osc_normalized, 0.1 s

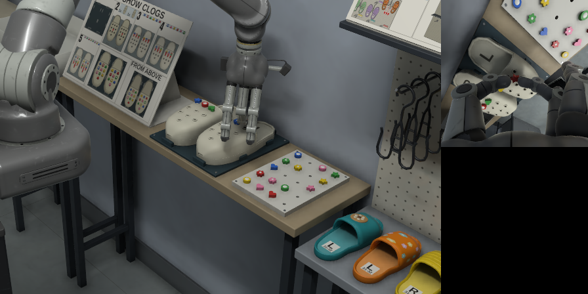R 624 43 94, 0 0 -100, -71 -70 0, 12, tips 0 -19 158, 30 101 174, 0 16 160, -30 101 173. Camera -350 -1234 941, 50 71 -50, 83 -56 4

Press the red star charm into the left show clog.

[0.009, 0.000, -0.038, 0.000, 0.000, 0.000, 1.00, 0.000, 0.000, 0.000, 0.000, 0.000, 0.000, 0.000, 0.000, 0.000, 0.000, 0.000, 0.000]
